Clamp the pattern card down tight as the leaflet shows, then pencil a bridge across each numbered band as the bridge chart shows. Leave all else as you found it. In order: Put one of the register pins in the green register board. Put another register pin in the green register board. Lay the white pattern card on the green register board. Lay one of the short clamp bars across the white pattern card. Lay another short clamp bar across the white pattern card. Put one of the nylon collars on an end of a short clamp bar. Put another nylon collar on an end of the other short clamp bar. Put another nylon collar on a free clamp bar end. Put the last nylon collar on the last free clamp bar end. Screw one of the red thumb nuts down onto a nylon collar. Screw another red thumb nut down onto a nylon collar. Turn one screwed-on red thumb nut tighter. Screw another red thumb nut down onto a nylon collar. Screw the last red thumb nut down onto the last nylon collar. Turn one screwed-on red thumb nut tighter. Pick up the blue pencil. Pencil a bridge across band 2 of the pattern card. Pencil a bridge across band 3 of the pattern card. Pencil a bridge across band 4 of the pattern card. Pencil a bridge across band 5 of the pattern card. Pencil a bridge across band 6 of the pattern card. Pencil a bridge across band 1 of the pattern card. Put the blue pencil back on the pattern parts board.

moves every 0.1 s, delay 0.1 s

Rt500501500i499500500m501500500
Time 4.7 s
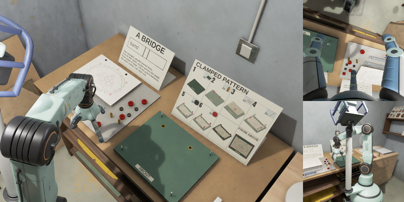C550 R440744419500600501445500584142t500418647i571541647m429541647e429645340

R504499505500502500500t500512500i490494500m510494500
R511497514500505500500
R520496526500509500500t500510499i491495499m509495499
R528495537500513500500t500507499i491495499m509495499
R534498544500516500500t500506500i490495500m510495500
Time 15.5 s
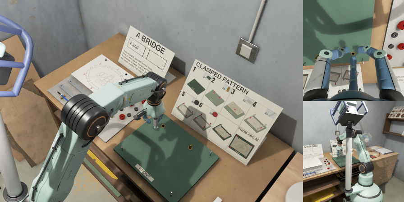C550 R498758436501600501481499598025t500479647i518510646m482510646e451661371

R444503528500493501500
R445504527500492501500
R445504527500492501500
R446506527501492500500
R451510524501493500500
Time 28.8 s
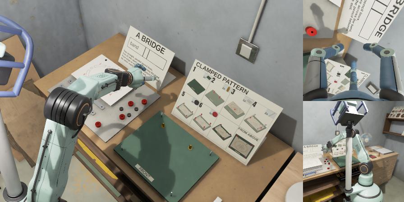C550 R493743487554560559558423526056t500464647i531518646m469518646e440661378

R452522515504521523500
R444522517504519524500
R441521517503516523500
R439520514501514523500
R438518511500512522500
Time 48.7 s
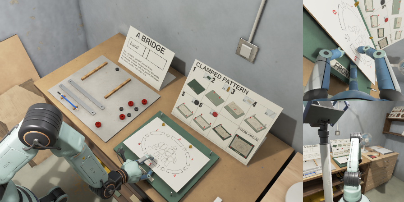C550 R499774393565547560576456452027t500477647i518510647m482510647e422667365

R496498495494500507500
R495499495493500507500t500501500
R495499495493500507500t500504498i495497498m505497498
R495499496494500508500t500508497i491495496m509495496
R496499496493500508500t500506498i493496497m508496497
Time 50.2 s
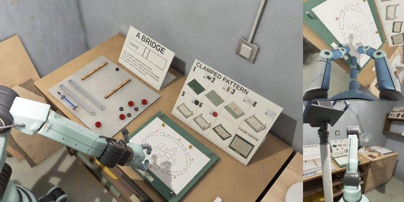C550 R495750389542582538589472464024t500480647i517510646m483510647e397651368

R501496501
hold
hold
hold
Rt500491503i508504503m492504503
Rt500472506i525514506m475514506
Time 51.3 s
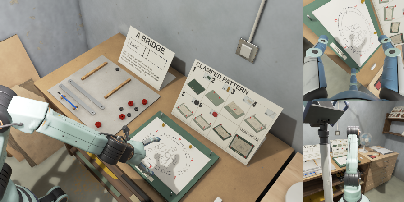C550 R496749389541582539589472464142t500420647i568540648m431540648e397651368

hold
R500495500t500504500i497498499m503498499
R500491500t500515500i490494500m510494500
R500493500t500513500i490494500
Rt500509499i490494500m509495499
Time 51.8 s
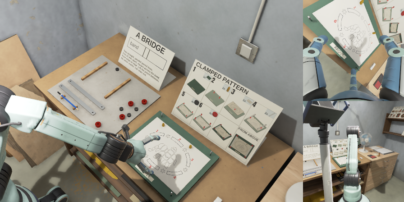C550 R495747389541582539589472464125t500431647i561535647m438535647e396650368

R500500500t500505499i490494499m509495499
Rt500504500i490494500m509495500
Rt500505500i490494500m510494500
Rt500507500i489494500m510494500 B504497500
Rt500508500i489494500m510494500 B511490500
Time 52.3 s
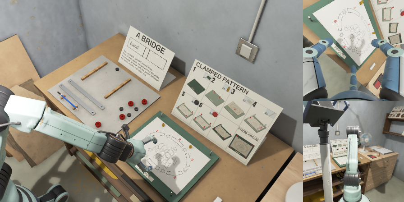C550 R496746389542582539589472464097t500439647i546527647m452527647e396650368

Rt500508500i489494497m510494499 B520482500
Rt500508500i490494492m510494495 B527476500
Rt500509500i488493487m511494491 B533472500
Rt500509500i490494489m512494487 B536469500
Rt500512494i496498494m509495490 B537468500
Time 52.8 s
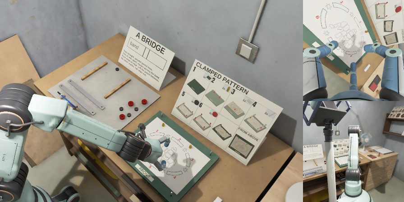C550 R516747390541582539589472464061t500453647i528516635m469518638e416650369

Rt500512490i497498498m503498495 B535469500
Rt500512488m502499499 B529474499
Rt500510493i498499499m502499499 B523480499
Rt500507500i492495496m509495496 B516487500
Rt500497503i499500500m501500500 B507494501
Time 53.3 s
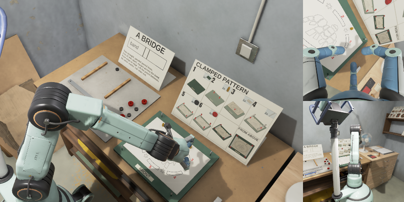C550 R536747391541583538589472464040t500470635i524514632m476514631e435650370

Rt500499498i501501501
Rt500501496
Rt500504497i495497498m505497498
Rt500500499i501500500m499500500
Rt500501500
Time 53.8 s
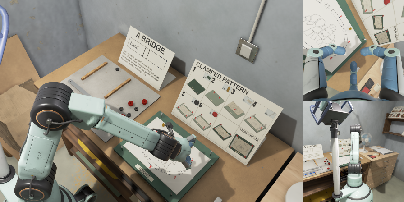C550 R536747391541583539589472464037t500471633i522513631m478513631e436650370

hold
Rt500501500i502501501
hold
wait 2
R500501504500499499500
R500502510500497499500
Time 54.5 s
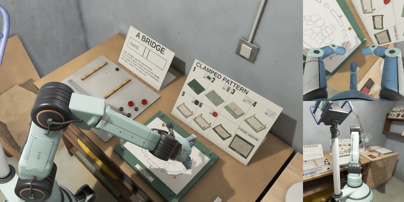C550 R536747392542582539589472464041t500471633i525514633m475514632e436650370

R500503517500496498500
R501504524499494497500
R500506531499492495500
R498507538499490494500
R495508544499489494500
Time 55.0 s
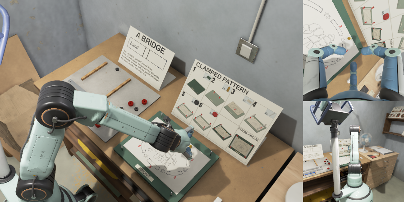C550 R536749406542580543591465476041t500471633i525514633m475514632e437652373

R492508550499487493500
R488510555498486492500
R483512560498485492500
R478513565497484492500
R472513566497484491500
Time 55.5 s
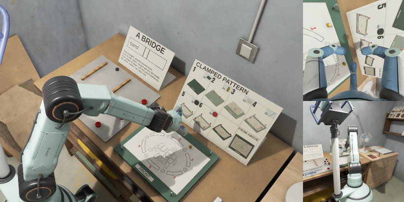C550 R528755437541576550588452502041t500471633i525514633m475514632e439654381

R464515567496483491500
R456516567495482491500
R449516566494481491500
R441518562493481491500
R436517557493483493500
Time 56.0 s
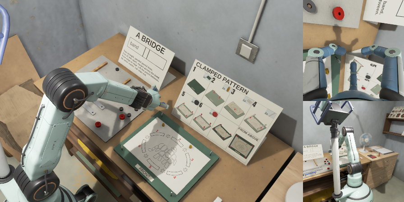C550 R503764473536576554572440535041t500471633i525514633m475514632e437658393

R444512545495493497500
R462506528498504502500
R476503516498510504500
R479502513493507503500
R475502513487497498500
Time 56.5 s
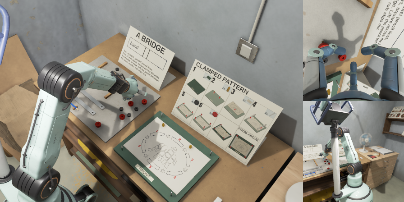C550 R483768488537580546573444538041t500471633i525514633m475514632e431660402

R471501513483487495500
R469499512481481494500
R466499511480478496500
R463499509481477498500
R461499507482476500500
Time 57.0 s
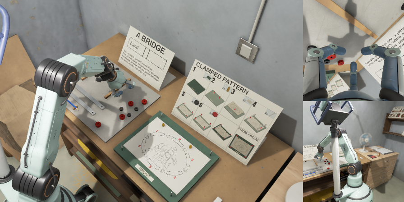C550 R465768494532590528549458576041t500471633i525514633m475514632e426662408

R458498506483475502500
R457497505484475503500
R457497503486476505500
R457496502488477506500
R460496501489478507500
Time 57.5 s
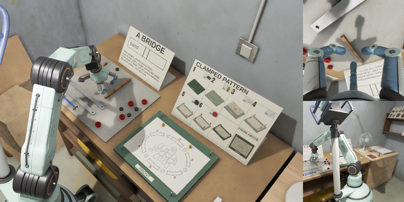C550 R441767495517598513510485598041t500471633i525514633m475514632e421663412

R463495500491480507500
R468495499493482506500
R471495499494484506500
R475495499495487506500
R480497499496489505500
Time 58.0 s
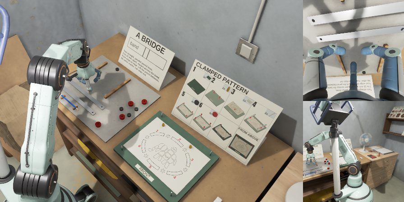C550 R423764495504600503479497598041t500471633i525514633m475514632e417664415

R487498499497492503500
R493498500499496502500
R497499500
hold
hold
R498509499
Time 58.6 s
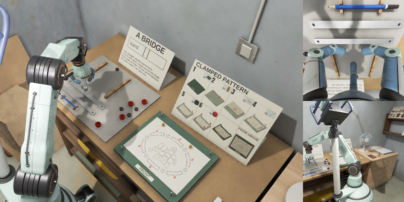C550 R419764494500600501472499596041t500471633i525514633m475514632e416665415

R497518497499500500500
R496526496
R495531496500500501500
R495529496
R497523497
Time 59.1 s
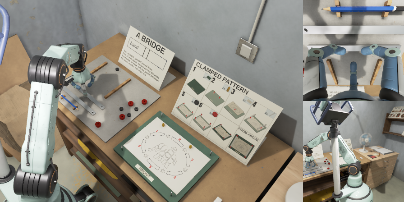C550 R417776493500600500471499596041t500471633i525514633m475514632e416668419

R498518498
R500513499
R500507500
R500503500
Rt500505500i496498500m504498500
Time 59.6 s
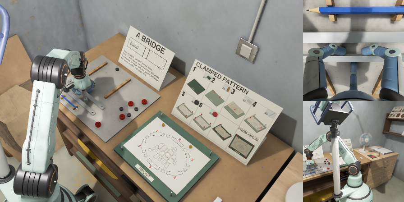C550 R416783492500600501472499596041t500472632i525514632m475514632e416670421

hold
Ri496498500
Rt500503501i496498501m503498501
Rt500500499i498499499m502499499
Rt500503498i494497497m506497497
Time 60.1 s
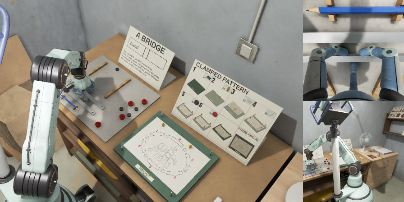C550 R416783492500600501472499596030t500477632i520511632m480512632e416670421

Rt500505497i491495495m509495495
hold
Rt500505499m508495497
Ri495500499
R500501500
R500503500
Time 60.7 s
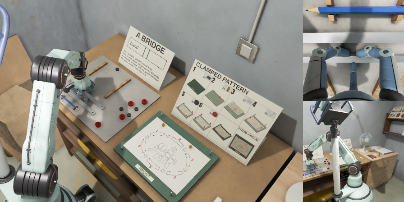C550 R416783492500600501472499596023t500480631i515507630m481511631e416670421

Rt500504498i495501498m508494496
hold
R500502500
R500499500i495502498
R500495500
R500490501
R500485501i495503499m509493495
R500481500
R500484500
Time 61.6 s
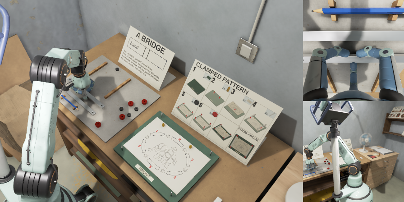C550 R416778492500600501471499596023t500481631i515507630m481511631e416668419

R500492500i495499497m509495496
hold
hold
hold
R500488500500503500500
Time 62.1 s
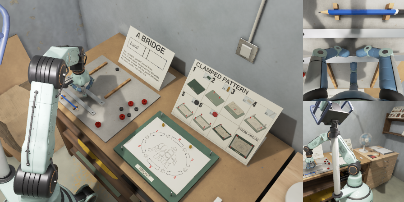C550 R416775492500600501471499596022t500481631i515506630m481511632e416667418

R501476499500508500500m508494495
R508470493500513500500i495501497
R518472485500516500500
R529482475500516500500
R537492468500515500500
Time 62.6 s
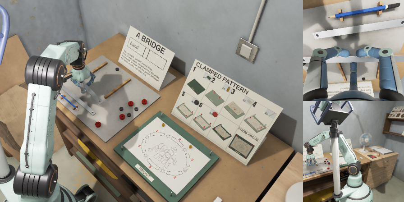C550 R422763488500600501492499600022t500481631i515506630m481511632e418660409

R539497466499515500500i495501498
R539498466499515500500
R539498466499515500500
R540498466500515500500
R540498466500515499500
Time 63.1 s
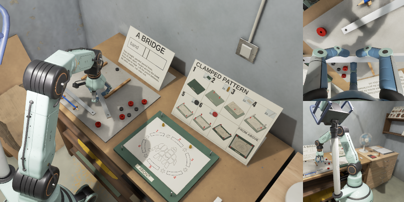C550 R443762469499600501520499598022t500481631i515506630m481511632e423654396

R540498466499515499500i495502498
R540498466499515500500
R540498465499515500500
R540498465499515499500
R540498466499515499500
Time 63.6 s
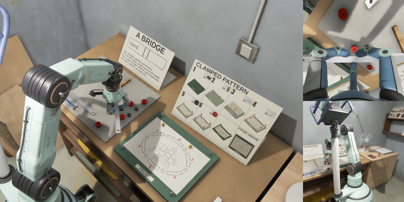C550 R465761450499600501547499589022t500481631i515506630m481511632e427652387

R539499467499514500500
R540500466500513500500
R540500466500513499500
R539500466499513499500
R539501466499513499500
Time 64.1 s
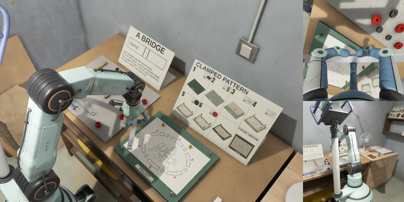C550 R486761432499600502568499574022t500481631i515506630m481511632e432652383

R541501466499512499500
R540501466499511500500
R540501466499511500500i495503498
R539502466499512499500
R540502466500512499500
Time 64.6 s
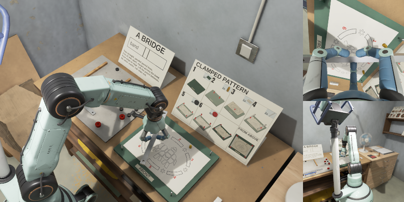C550 R508761413499600501582500557022t500481631i515506630m481511632e442656382

R540501466500511499500
R540501466499511499500
R539502466499512499500
R539502466499512499500
R539503467500511500500
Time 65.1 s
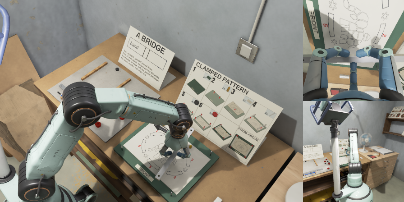C550 R530762394500600501593500537022t500481631i515506630m481511632e455663378

R535505470500510500500
R524511480499507499500
R511515491499503499500
R503510498500501499500
R500504499
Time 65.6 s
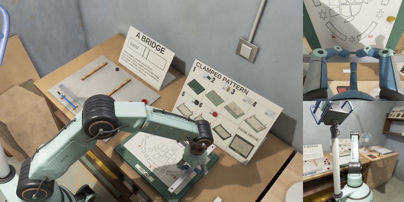C550 R543767383499600501597500525022t500481631i515507630m481511632e464670375

hold
hold
R500501500499500500500
R500503499
R499505499499500500500
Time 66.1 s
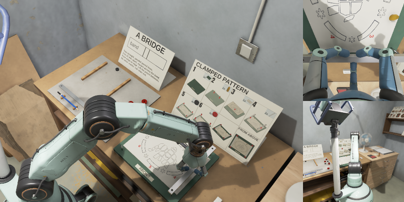C550 R543768383500600500597500525022t500481631i515507630m481511632e464670375

R499505499m509494494
R500504500
R501504500
R500505500
R500506500
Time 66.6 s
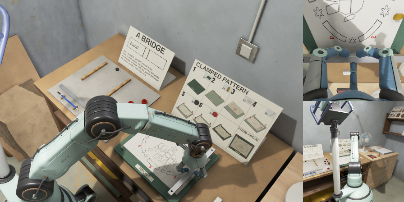C550 R543771383500600500597500525022t500481631i515507630m481511632e465671375

hold
hold
hold
R499505500500500501500
R499510500
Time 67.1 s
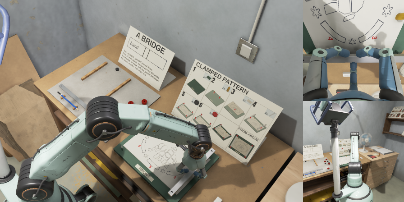C550 R542773383500600500597500525022t500481631i515507630m481511632e466671375

R500511500i495504499
R500510500
R499508500
R499506500t500502499i497501499m507495496
Rt500501500i499501500m503498499
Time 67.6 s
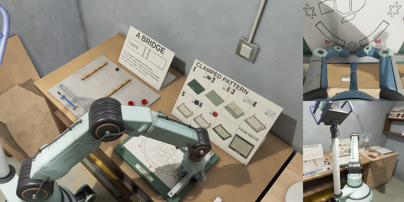C550 R542778383499600500597501525022t500481631i515507631m481511632e468673375

R500501500t500499500i501500500m499500500
Rt500496500i503502500m497501500
Rt500494500i504503500m496502500
Rt500496500
Rt500498500
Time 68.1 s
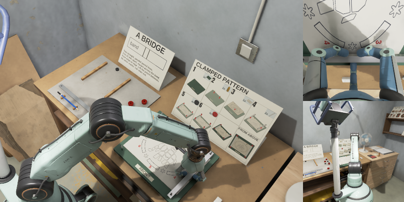C550 R542779383499600500597501525030t500477631i518509631m478513632e468673375

Rm498501500
Ri501500500
Rt500499500i503502500m501500500
Rt500498501i503503501
hold
Rt500499501i502502501
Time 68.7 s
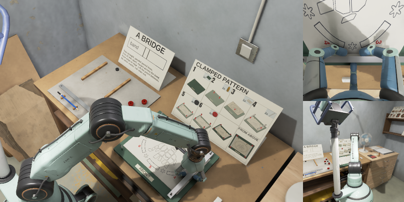C550 R542779383499600500597501525036t500474632i522512631m477514632e468673375

R500498500500499500500t500497501i503502501m498501501
R500488500500497500500i503502501
R499476501500493500500
R489467508500488500500
R477463518501484500500
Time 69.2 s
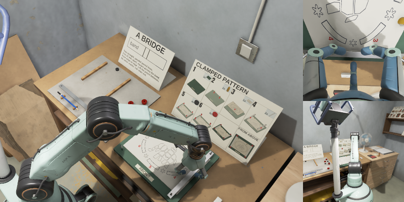C550 R541770384499600500594501535041t500471633i525514632m475515633e464669375

R462473529501482500500
R452488537500483501500
R448495540500483501500
R448497541500483501500
R447497541500484501500
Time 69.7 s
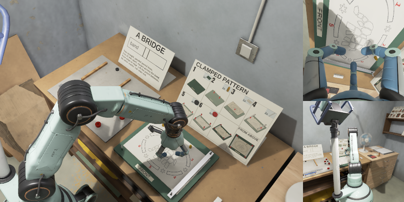C550 R516762403500600500578500563041t500471633i525514632m475515633e444657380

R447497541501484501500
R446497541501483501500
R447497541501483501500
R447498542501483501500
R447500542500483501500
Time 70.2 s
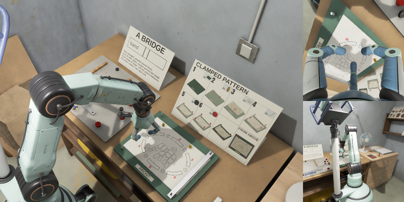C550 R487760425500600500554500584041t500471633i525514632m475515633e429650381

R447501541500484501500
R447501541501483501500
R447502541501483501500
R446502542501483501500
R447503542501483501500
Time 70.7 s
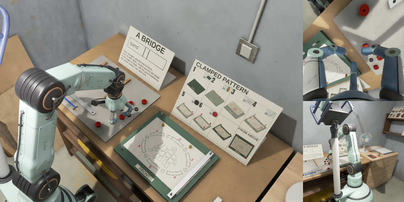C550 R458761447500600500525500597041t500471633i525514632m475515633e423650385

R447504542501484501500
R447505541501484501500
R447505541501483501500
R447505541501483501500
R447506542501483501500
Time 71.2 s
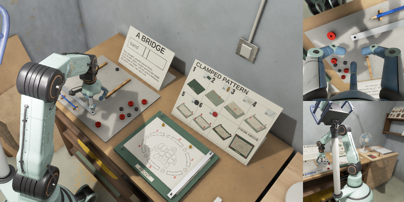C550 R429763469500600500494500600041t500471633i525514632m475515633e419654397

R451506539501485501500
R456505534501487501500
R466503526501490501500
R477503518500493501500
R489502510500496501500
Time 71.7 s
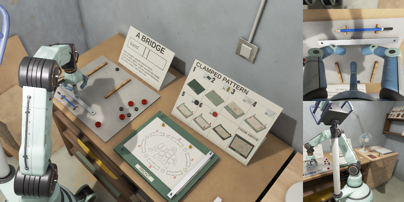C550 R409765485500600500473500596041t500471633i525514632m475515633e413660410

hold
R500500500
hold
R499502500
R498508500
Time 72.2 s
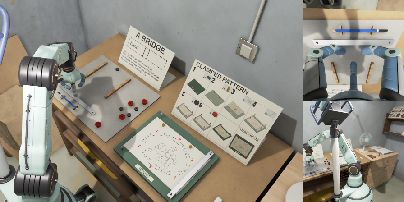C550 R408765486499600501471499596041t500471633i525514632m475515633e413660410

R497515499
R495523499
R494526499501500500500
R494523499
R496517499
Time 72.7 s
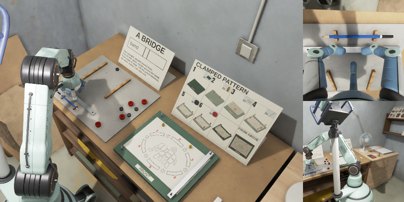C550 R405776486499600501471499596041t500471633i525514632m475515633e412664415

R498512500
R500510500
R500507500
R500505500
R500503501
